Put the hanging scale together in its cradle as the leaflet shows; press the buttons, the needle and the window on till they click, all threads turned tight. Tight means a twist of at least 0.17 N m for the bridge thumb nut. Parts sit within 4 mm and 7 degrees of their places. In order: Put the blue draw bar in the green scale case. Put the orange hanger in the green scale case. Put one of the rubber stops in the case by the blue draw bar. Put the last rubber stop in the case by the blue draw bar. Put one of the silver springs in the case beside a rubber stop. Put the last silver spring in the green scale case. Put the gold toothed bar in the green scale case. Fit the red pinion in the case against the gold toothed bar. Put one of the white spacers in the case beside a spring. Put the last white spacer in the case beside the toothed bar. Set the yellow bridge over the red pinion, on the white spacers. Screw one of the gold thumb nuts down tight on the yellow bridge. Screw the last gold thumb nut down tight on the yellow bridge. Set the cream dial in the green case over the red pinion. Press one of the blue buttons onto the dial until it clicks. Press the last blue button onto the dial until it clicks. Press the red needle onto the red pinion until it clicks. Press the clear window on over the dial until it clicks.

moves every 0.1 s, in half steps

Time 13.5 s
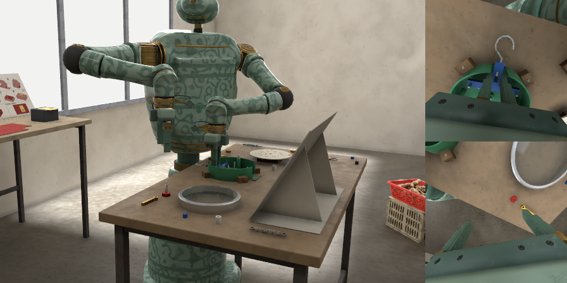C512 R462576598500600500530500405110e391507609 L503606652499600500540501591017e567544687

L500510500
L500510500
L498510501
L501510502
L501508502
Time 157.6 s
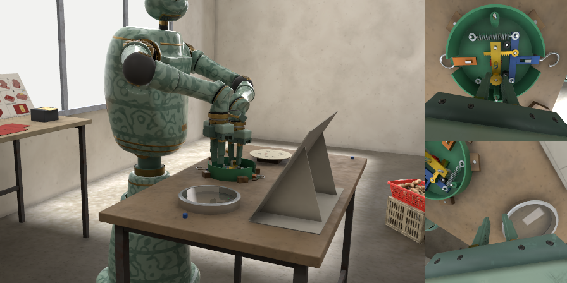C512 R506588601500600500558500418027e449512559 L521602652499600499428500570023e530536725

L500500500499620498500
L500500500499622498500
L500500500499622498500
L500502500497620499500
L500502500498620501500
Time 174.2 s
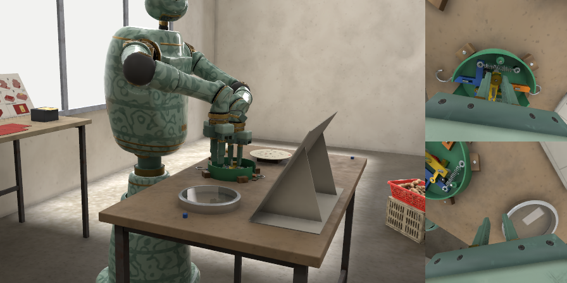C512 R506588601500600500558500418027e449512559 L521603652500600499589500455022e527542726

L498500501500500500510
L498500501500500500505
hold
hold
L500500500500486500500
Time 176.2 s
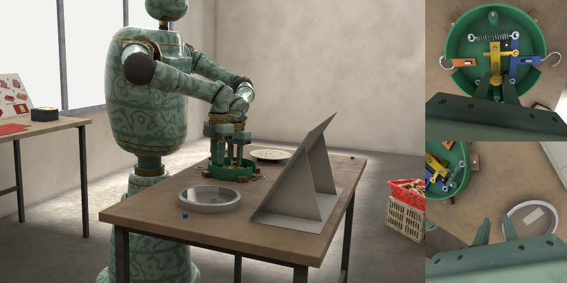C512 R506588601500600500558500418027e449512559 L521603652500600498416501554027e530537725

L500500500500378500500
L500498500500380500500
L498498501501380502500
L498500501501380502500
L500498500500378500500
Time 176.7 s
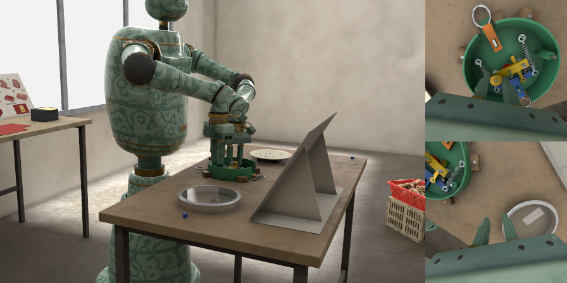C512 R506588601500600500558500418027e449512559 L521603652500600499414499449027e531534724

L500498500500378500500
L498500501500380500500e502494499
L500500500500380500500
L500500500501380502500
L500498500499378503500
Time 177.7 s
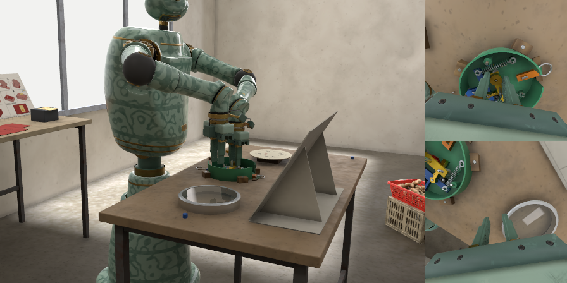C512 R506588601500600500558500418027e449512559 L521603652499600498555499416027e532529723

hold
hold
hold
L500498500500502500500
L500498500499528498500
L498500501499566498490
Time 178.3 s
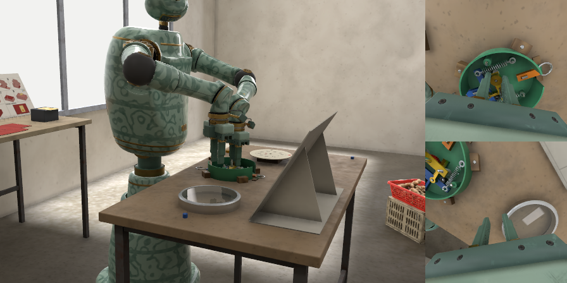C512 R506588601500600500558500418027e449512559 L521603652500600498548499412023e532530723

L498500501500590500500
L498500501500598500500
L498500501500598500500
L498500501500596500500
L498500501499596498500
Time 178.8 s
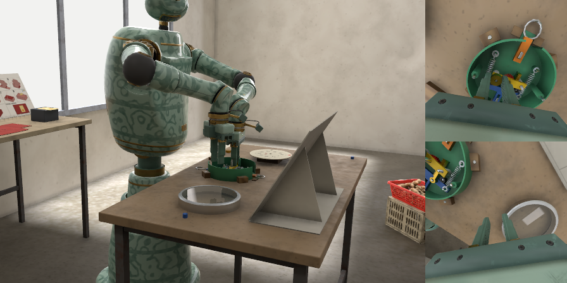C512 R506588601500600500558500418027e449512559 L521603652500600499465499406023e531532723

L498500501499598498500
L498500501500598500500
L498500501500596500500
L498500501500578500500
L498500501500554500500
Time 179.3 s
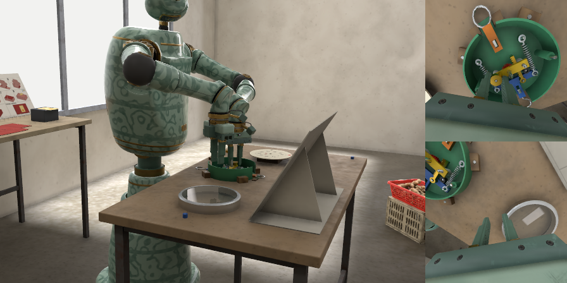C512 R506588601500600500558500418027e449512559 L521603652500600498407499464023e531535724

L498500501500538500500
L498500501500534500500
L498500501500534500500
L498500501500532500500
L498500501500532500500
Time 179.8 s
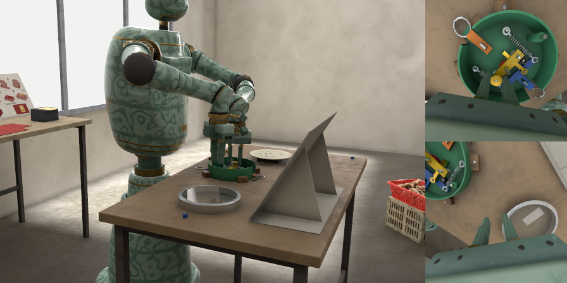C512 R506588601500600500558500418027e449512559 L521603652500600498400500496023e531536724

L498500501500532500500
L498500501500534500500
L498500501500534500500
L498500501500532500500
L498500501500532500500
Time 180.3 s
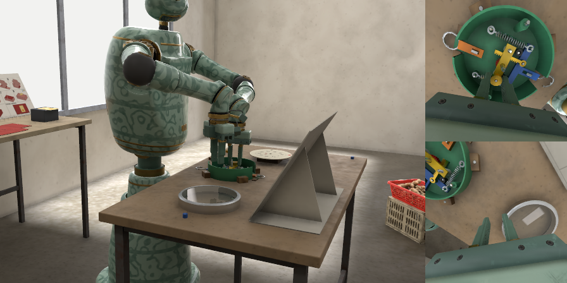C512 R506588601500600500558500418027e449512559 L521603652499600498403500526023e530536725

L498500501500532500500
L498500501500532500500
L498500501499532498500
L498500501499534498500
L498500501500534500500
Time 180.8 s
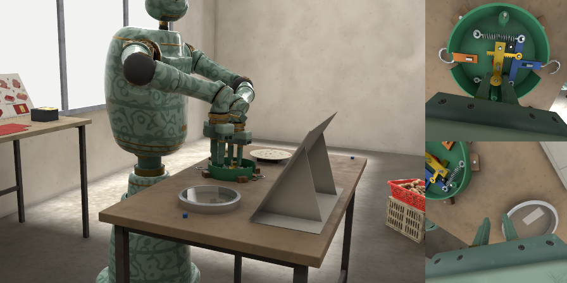C512 R506588601500600500558500418027e449512559 L521603652500600498416501554023e530537725

L498500501500532500500
L498500501500532500500
L498500501500534500500
L498500501500534500500
L498500501500532500500
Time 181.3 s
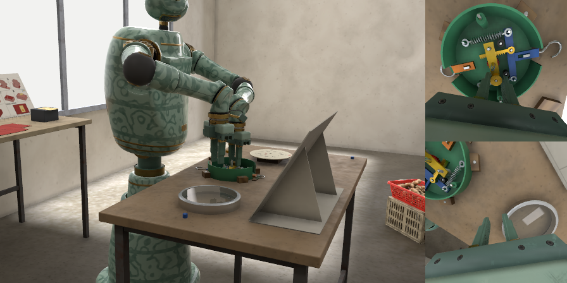C512 R506588601500600500558500418027e449512559 L521603652500600498436501577023e530538725

L498500501500532500500
L498500501500532500500
L498500501500532500500
L498500501500534500500
L498500501500534500500
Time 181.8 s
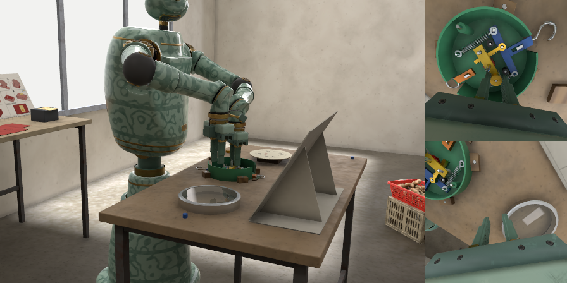C512 R506588601500600500558500418027e449512559 L521603652500600499462501592023e529538725

L500500500500532500500
L500498500500532500500
L500498500500532500500
L500498500500534500500
L500498500499534498500
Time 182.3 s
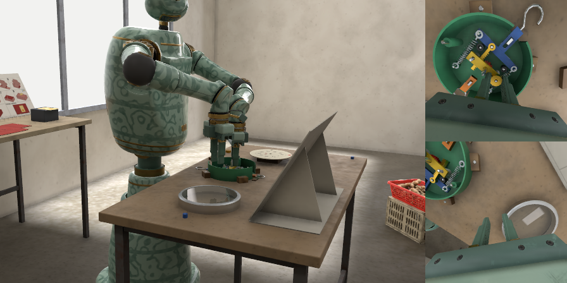C512 R506588601500600500558500418027e449512559 L521603652499600499488501599022e529539725

L500498500499534498500
L500498500500534500500
L498498501500528500500
L498498501500518500500
L500500500500492500500
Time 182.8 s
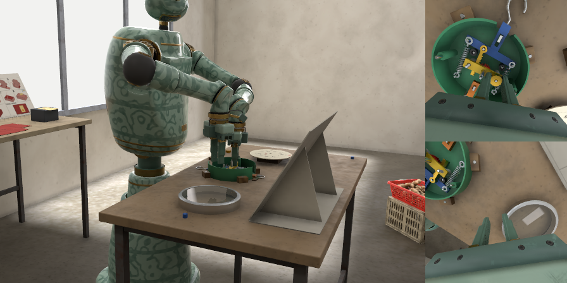C512 R506588601500600500558500418027e449512559 L521603652500600499516501599022e529539725

L500500500500488500500
hold
hold
hold
L498500501500498500510
L498500501500498500507
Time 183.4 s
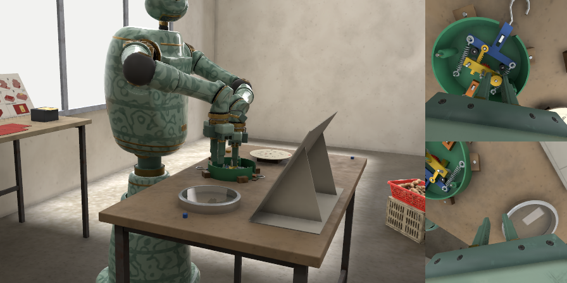C512 R506588601500600500558500418027e449512559 L521603652500600499511501599024e529539725

hold
L500498500
R497498495500502500500 L500492500
R494498482500508500500 L500478500
R491500466500516500500 L500464504500496500500
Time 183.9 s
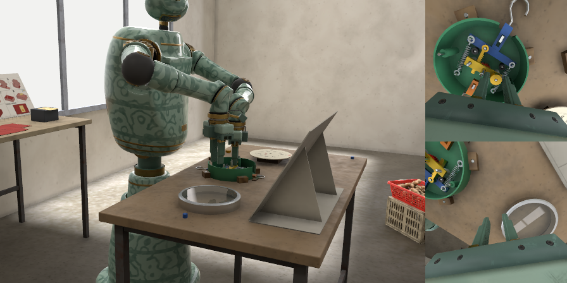C512 R505588599500600500556500417027e448512559 L521602652500600499510501599029e530538725

R486500450500524500500 L498454513500488500500
R485498444500528500500 L496458525500472500500
R485498448500526500500 L497474541500452500500
R489498458500520500500 L497490558502434499500
R493498472500514500500 L495498570502422499500
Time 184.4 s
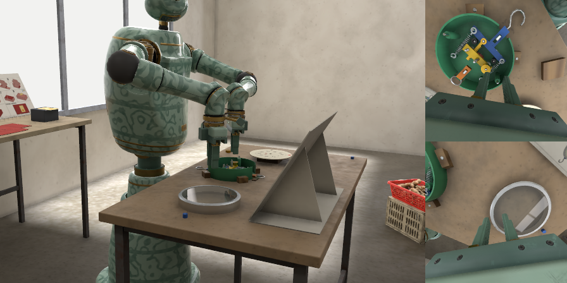C512 R502588587500600501538501407027e438510558 L521594659500600498484502599029e535532733

R495500484 L495500578500414500500
L494500580501412502500
R500498500 L496500579501412502500e512486567
L495500578503412501500e509490569
L493500579503410501500
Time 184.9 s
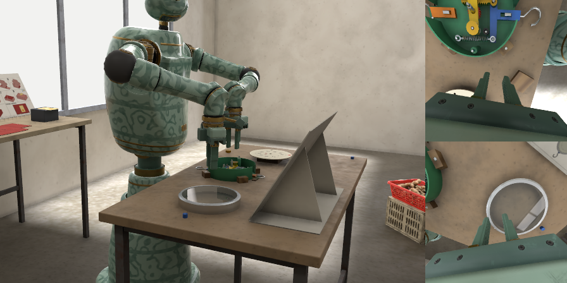C512 R502588584500600501534501406027e437510558 L520593681501600499414501552029e539528751

L494500580502410499500
L494500580500412500500
L493500579501412502500
L493500579501412502500
L495500578502410499500e483492577
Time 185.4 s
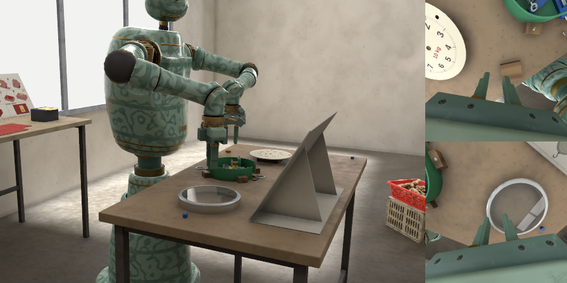C512 R502588584500600501534501406027e437510558 L518593700500600499402500481029e538523771

L493500579502410499500
L493500579501412502500
L494502576501414502500
L495506573500416500500
L495512566502424499500
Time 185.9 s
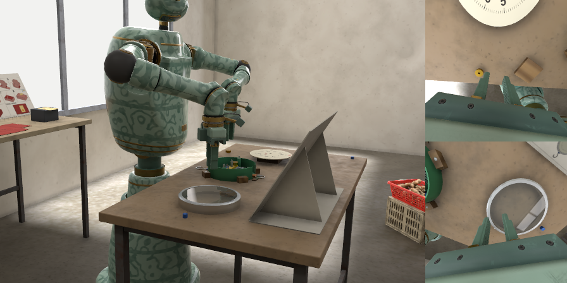C512 R502588584500600501534501406027e437510558 L517594720500600500446500416029e530521792

L495522559502432499500
L495532547500446500500
L496540533500466500500
L499540517500482500500
R500500500500502500500 L500530507500492500500
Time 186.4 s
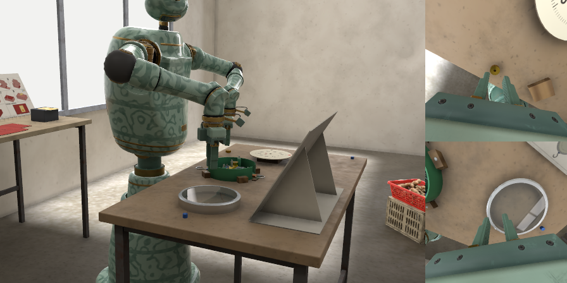C512 R501588584500600501534501406027e437510558 L516603733500600500493500400029e522525802

L501516502
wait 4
L500500500
hold
hold
L498500501500500500507
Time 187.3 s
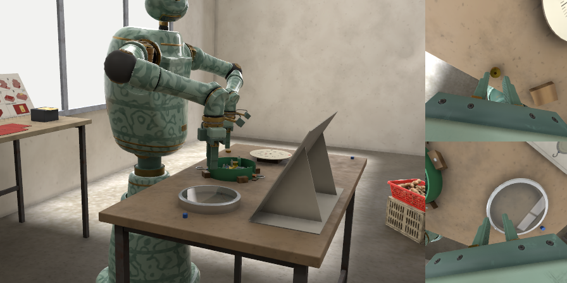C512 R502588584500600501533501406027e437510558 L517605733500600500494500400029e522526802

hold
hold
L500498500
L500500500
L503512501
L505524504
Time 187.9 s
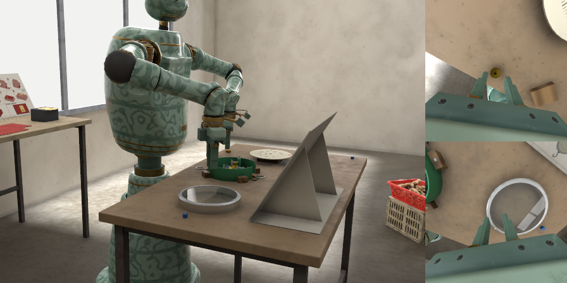C512 R502588584500600501533501406027e437510558 L517606733500600500494500400036e522526802

L505526504
L503520501
L500512500
hold
hold
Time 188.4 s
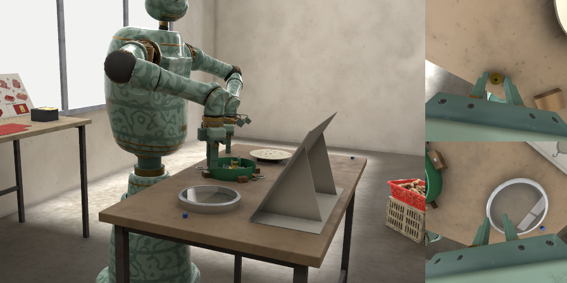C512 R502588584500600501533501406027e437510558 L517611734500600500494500400036e521528801

hold
hold
L500498500502500499482
hold
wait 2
L498492501500500500493
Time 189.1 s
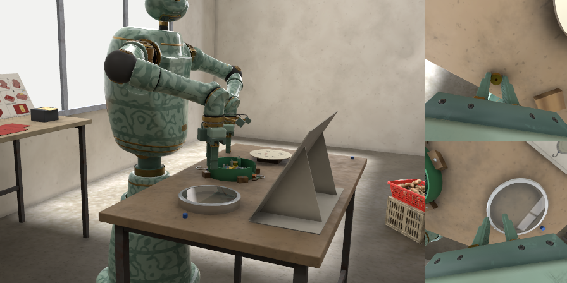C512 R502588584500600501533501406027e437510558 L517610734500600500494500400023e522528801

L498478501
L500460500
L499442498498500501504
L500434500
L498438501
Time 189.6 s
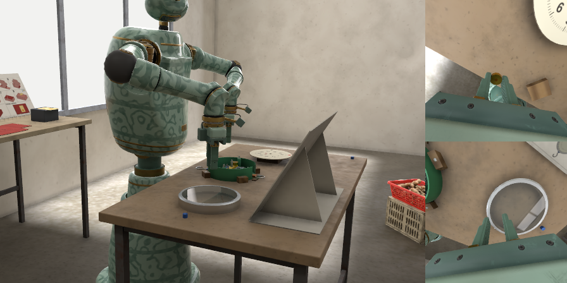C512 R502588584500600501533501406027e437510558 L518597734500600499494499400023e522522804

L498452501
L499466498
L500480500
hold
L500498500
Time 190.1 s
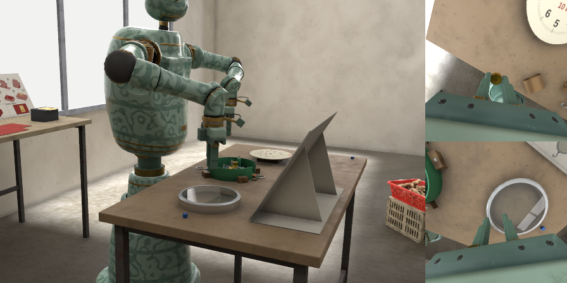C512 R502588584500600501533501406027e437510558 L517591734500600500494500400023e522518804

hold
hold
B501500500
B506499500
B514498500
B520497500
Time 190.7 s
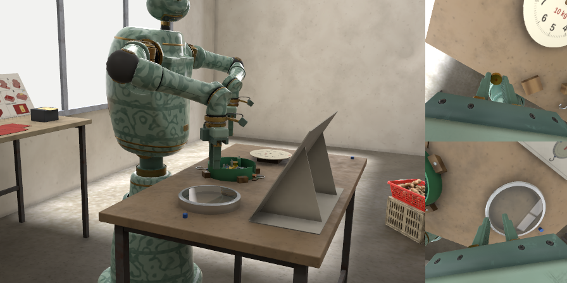C512 R505588583500600501533500406027e439510557 L521591732500600500494500400023e524518803

B522496500
B521496500
B518497500
B512498500
hold
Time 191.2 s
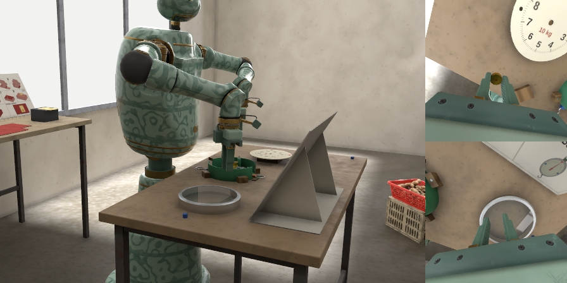C512 R513588579500600501533501406027e449510553 L529591728500600500494500400023e534518799

hold
hold
hold
hold
hold
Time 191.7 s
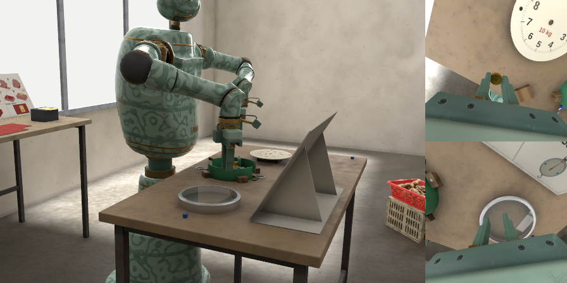C512 R513588579500600501533501406027e449510553 L529591729500600500494500400023e534518799

hold
L496500486
L495500468
L493500446500502500500
L489500427
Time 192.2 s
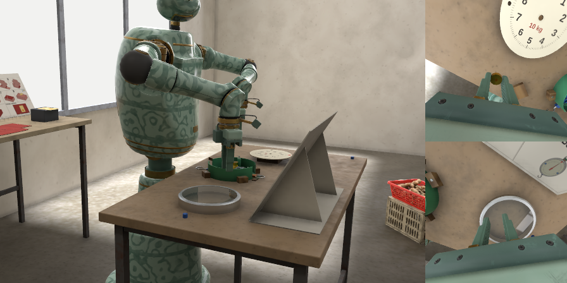C512 R513588579500600501533501406027e449510553 L528591722500600500493500400023e539520792

L485500404499504498500
L483502389
L482502380500504500500
L481500379498504501500
L481500379497504499500
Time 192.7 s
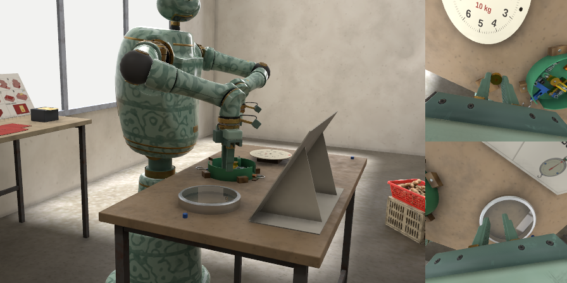C512 R513588579500600501533501406027e449510553 L523592693500600500490500400023e551523759

L481502379
L483502378497502499500e491512375
L483500378497504499500e481514383
L482500380497504499500e472514391
L482502387497504499500
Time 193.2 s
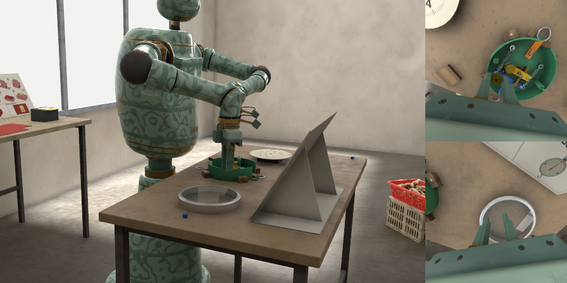C512 R513588579500600501533501406027e449510553 L518592658500600500487500401023e549526726

L486502402
L488504417497502499500
L491508433
L494514450
L498516469
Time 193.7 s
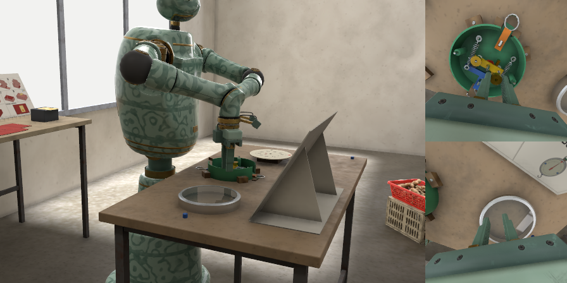C512 R513588579500600501533501406027e449510553 L514595639500600499486499401023e540528708

L501514486
L501508497500502500500
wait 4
L500500500
hold
hold
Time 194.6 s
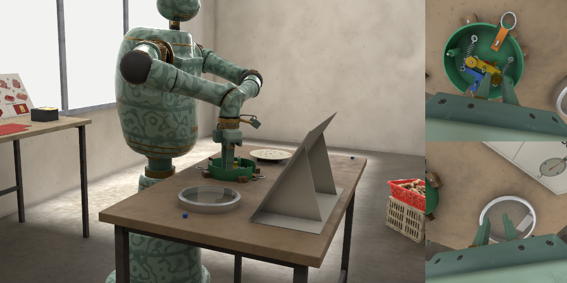C512 R513588579500600501533501406027e449510553 L515596638500600499485499401023e538529707

hold
L498500501
L498504501498502501500
L498508501
L500510500
L500510500
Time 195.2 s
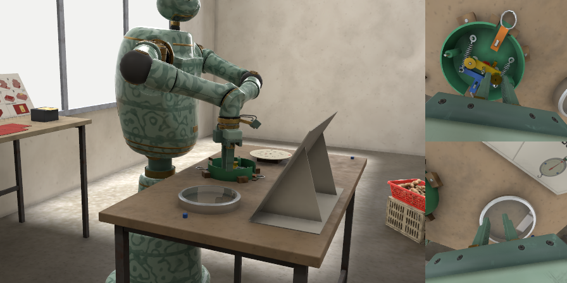C512 R513588579500600501533501406027e449510553 L515598638500600498484498401023e538530707

L498510501
L498510501
L500510500
L500510500
L498510501
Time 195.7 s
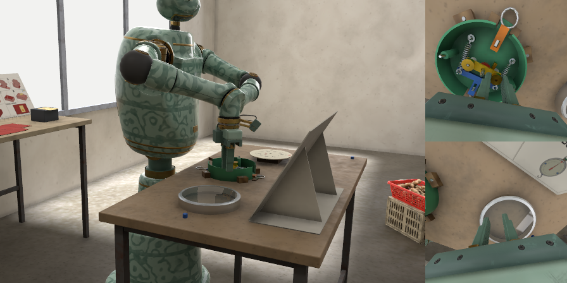C512 R513588579500600501533501406027e449510553 L514601638500600498484498401022e537532707

L498508501500500500504
hold
L500498500
hold
hold
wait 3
